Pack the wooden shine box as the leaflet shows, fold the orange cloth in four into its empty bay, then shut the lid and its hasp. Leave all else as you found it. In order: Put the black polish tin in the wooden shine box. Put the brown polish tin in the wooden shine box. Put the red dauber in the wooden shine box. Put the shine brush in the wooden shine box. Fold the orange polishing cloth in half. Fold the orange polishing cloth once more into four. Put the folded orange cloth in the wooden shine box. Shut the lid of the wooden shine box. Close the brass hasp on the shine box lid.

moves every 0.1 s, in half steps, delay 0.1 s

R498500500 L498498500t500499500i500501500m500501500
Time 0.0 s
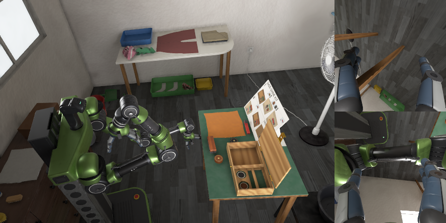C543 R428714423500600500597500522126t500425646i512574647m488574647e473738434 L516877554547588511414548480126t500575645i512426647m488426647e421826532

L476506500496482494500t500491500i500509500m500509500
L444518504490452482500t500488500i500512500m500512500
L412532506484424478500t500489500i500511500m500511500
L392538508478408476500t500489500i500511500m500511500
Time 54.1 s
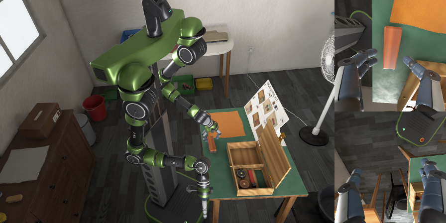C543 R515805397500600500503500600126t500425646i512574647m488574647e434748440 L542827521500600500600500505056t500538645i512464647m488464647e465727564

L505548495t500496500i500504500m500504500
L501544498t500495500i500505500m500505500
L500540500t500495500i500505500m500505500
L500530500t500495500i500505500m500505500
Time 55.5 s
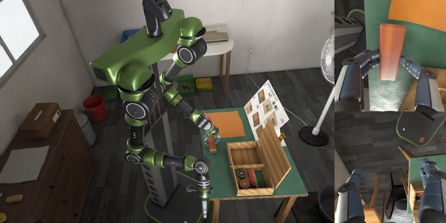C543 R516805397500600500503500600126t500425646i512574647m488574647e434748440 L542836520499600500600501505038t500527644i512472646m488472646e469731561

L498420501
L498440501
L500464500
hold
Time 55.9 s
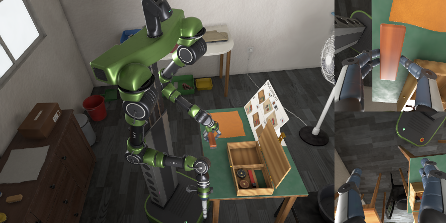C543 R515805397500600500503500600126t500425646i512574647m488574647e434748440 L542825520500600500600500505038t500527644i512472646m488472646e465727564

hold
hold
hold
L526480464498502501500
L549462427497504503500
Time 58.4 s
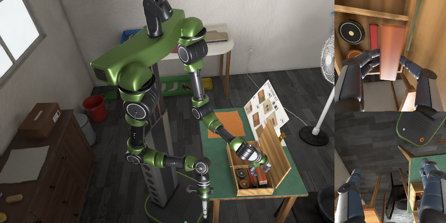C543 R516805397500600500503500600126t500425646i512574647m488574647e433748440 L602818445519598502598481499038t500527644i512472646m488472646e525750513

hold
L503516505502498499500
L507534511504498499500
L510548514506498498500t500480494
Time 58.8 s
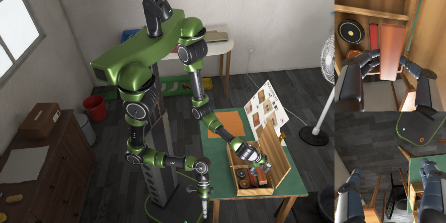C543 R516805397500600500503500600126t500425646i512574647m488574647e433748440 L602818445519598502598481499038t500527644i512472646m488472646e525750512

L509550512506500500500
L509540510
L506528507
L503520503
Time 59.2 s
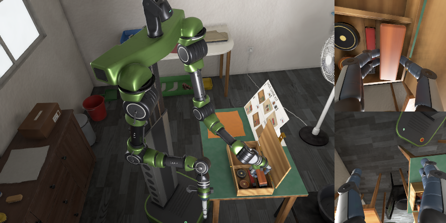C543 R516805397500600500503500600126t500425646i512574647m488574647e433748440 L604826446519598506598481499038t500527645i512472646m488472646e528749510

L501514502
L499510498
L499504496
L498500494
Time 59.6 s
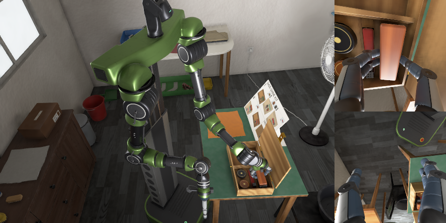C543 R516805397500600500503500600126t500425646i512574647m488574647e433748440 L605829447519598506598481499038t500527645i512472646m488472646e528749509

L498498494
L499500496498500499500
L498502501496500499500
L499504504494500500500
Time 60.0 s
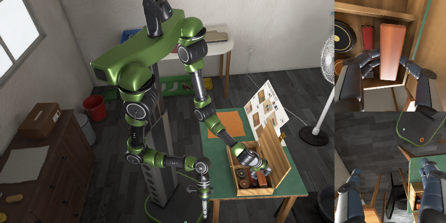C543 R516805397500600500503500600126t500425646i512574647m488574647e433748440 L605829446519598506598481499038t500527645i512472646m488472646e529748508

L500506506492500500500
L500504506
hold
hold
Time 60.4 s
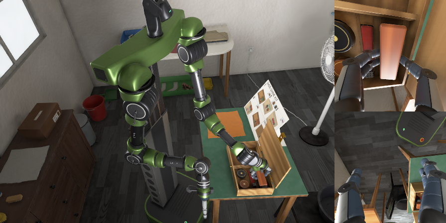C543 R516805397500600500503500600126t500425646i512574647m488574647e433748440 L605830446519598502598481500038t500527645i512472646m488472646e528749509

hold
Lt500490498i500509498m500509498
L497502503t500499500i500500501m500500501
L495502503t500501500i500498500m500498500
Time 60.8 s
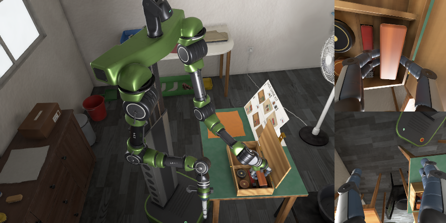C543 R516805397500600500503500600126t500425646i512574647m488574647e434748440 L605830446519598502598481500039t500528645i512472646m488472646e528749510

L495500503t500502500i500497500m500497500
L493490504t500502500
L494476502i500498500m500498500
L492458502i500499500
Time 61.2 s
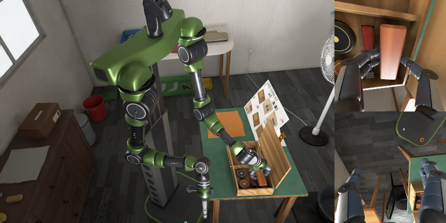C543 R516805397500600500503500600126t500425646i512574647m488574647e434748440 L604830446519598502598481500044t500531645i512469646m488469647e528749510

L492444502
L490436503
L492436502t500501500
L494452502
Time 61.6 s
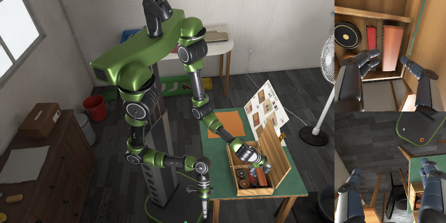C543 R516805397500600500503500600126t500425646i512574647m488574647e433748440 L603821446519598502598481500045t500531645i512469646m488469647e526750513

L496472501t500502500i500499500
hold
hold
hold
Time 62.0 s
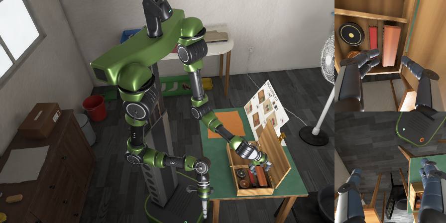C543 R516805397500600500503500600126t500425646i512574647m488574647e434748440 L603817446519598502598481500047t500533645i512468646m488469647e525750514

L492508533499500511500
L484518564498500523500
L479528592498500533500
L476530597497500536500
L480532582497500530500
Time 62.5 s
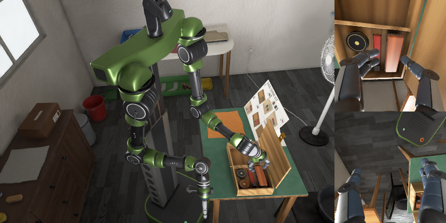C543 R516805397500600500503500600126t500425646i512574647m488574647e433748440 L601819453510600501600490500048t500533645i512468646m488469647e523750518

L485536560499500521500
L492538533
L496538517
L498528507
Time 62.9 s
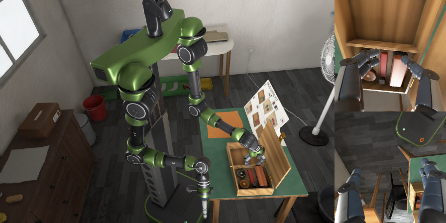C543 R516805397500600500503500600126t500425646i512574647m488574647e434748440 L598825464496600500600504500048t500533645i512468646m488469647e521751522

L499514498
L500504492
L501500489
L501498489
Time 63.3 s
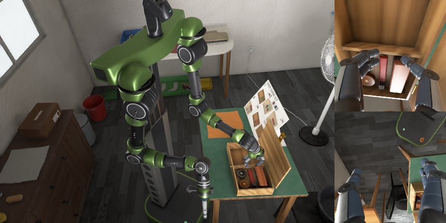C543 R516805397500600500503500600126t500425646i512574647m488574647e434748440 L598828464495600500600505500048t500533645i512468646m488469647e521751521

L499498490
L497488495
L493478498
L491460496
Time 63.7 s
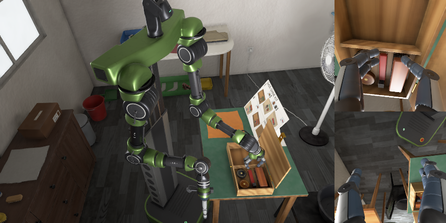C543 R516805397500600500503500600126t500425646i512574647m488574647e434748440 L598828463496600500600504500048t500533645i512468646m488469647e522751520

L488446493
L488434487
L488430485
L491446488
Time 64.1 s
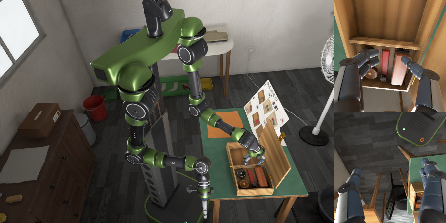C543 R516805397500600500503500600126t500425646i512574647m488574647e434748440 L597821462496600500600504500048t500533645i512468646m488469647e521751521

hold
L495488497
hold
hold
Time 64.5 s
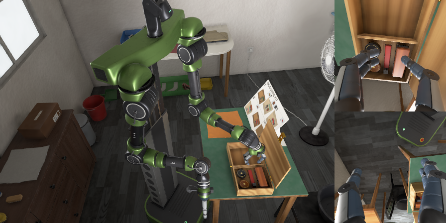C543 R516805397500600500503500600126t500425646i512574647m488574647e434748440 L596815460496600500600504500048t500533645i512468646m488469647e520751521

hold
R506506517502472499500t500508500i500492500m500492500 L457498495499516498500t500503500i500497500m500496500
R512514532502444499500t500512500i500488500m500488500 L416498489499532498500
R520522544502422499500t500511500i500489500m500489500 L380498484499548496500m500497500
R523526548502414499500t500510499i500490499m500490499 L367496481497554495500
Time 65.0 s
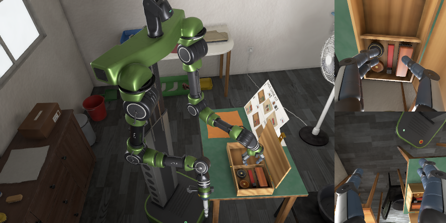C543 R517806399500600501492499600118t500432646i512567647m488567647e432747440 L591814459496600501600504494051t500535645i512466646m488466647e518751524

R527526549499410498500t500511500i500489500m500489500 L362498478497556495500
R529528548499410498500t500511500i500489500m500489500 L364500478497556497500
R531528548497410497500t500512500i500488500m500488500 L365500475497556497500
R532528545497414497500t500511500i500489500m500489500 L372500478497554497500
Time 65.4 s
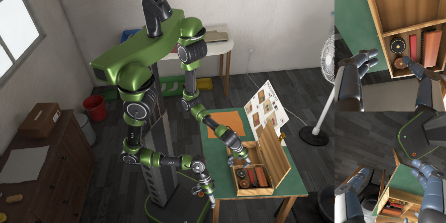C543 R520810405499600501453499588095t500443646i512555647m488555647e428746439 L573814456499600501595501468053t500536645i512465646m488465647e510751535

R523520533499436496500t500511500i500489500m500489500 L405500483498540499500
Rt500512500i500488500m500488500 L444500492498524501500
Rt500503500i500498500m500498500
R501500502499496498500t500510498i500492499m500492499
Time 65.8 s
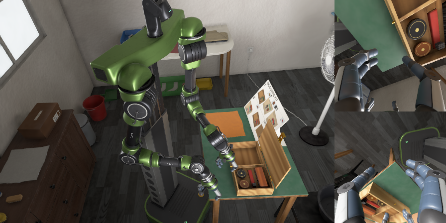C543 R525814412500600499419500559066t500458646i512541647m488541647e427746438 L554814453502600500582499443053t500536645i512465646m488465647e509749543

Rt500501500i500499500m500499500
Rt500509499i500492499m500492499
Rt500500501i500499500m500499500
Rt500506499i500495499m500495499 B498503503
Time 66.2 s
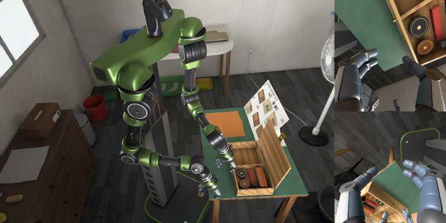C543 R525814412501600499418501557055t500464645i512536646m488536646e426746438 L553814452501600499582499442053t500536645i512465646m488465647e509749544

Rt500498500i500501500m500501500 B493510511
Rt500498500 B485521524
B477532537
B469541547
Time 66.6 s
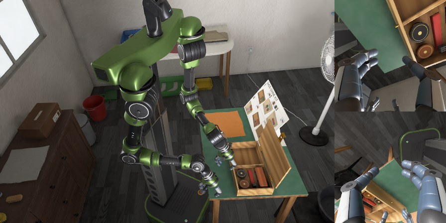C543 R527815417501600500416501555051t500466645i512534646m488534646e427746442 L554814458501600500583499445053t500536645i512465646m488465647e507749550

L498498513 B464547555
B460551560
B460552562
B460551560
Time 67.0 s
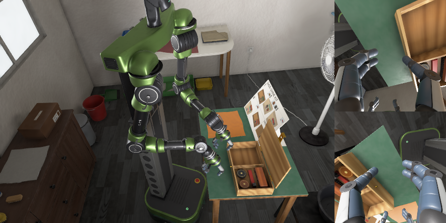C543 R534814446501600499410501544053t500464645i512534646m488534646e432746459 L555814491501600499590499456053t500536645i512465646m488465647e495749578

B464547556
B468541549
B475533539
B483523527
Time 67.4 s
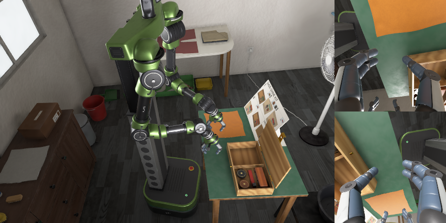C543 R536814487501600499404501527053t500464645i512534646m488534646e435746478 L549814534501600499596499473053t500536645i512465646m488465647e478749605

B492512514
B498509508
B500517514
B499532527
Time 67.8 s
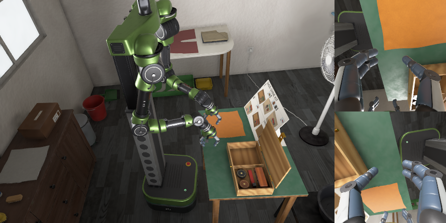C543 R536814499501600499402501521053t500464645i512534646m488534646e435746485 L546814547501600499598499478053t500536645i512465646m488465647e471749614

B497546539
B496554545
B496556547
B497550542
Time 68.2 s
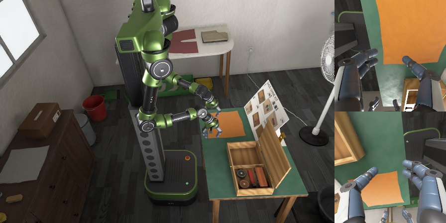C543 R543814522501600500401501512053t500464645i512534646m488534646e443746499 L548814571501600500599499488053t500536645i512465646m488465647e465749632

B497539533
B498523521
hold
hold
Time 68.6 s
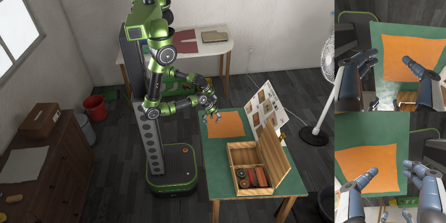C543 R546814550501600499400501502053t500464645i512534646m488534646e449746515 L546814599501600499600499498053t500536645i512465646m488465647e459749649

hold
hold
hold
hold
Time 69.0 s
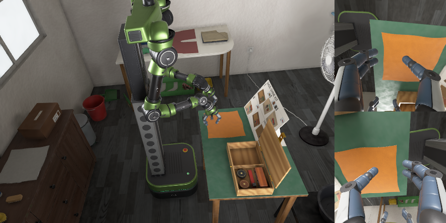C543 R546814547501600500400501502053t500464645i512534646m488534646e449746515 L546814597501600500600499498053t500536645i512465646m488465647e459749649

hold
hold
hold
hold
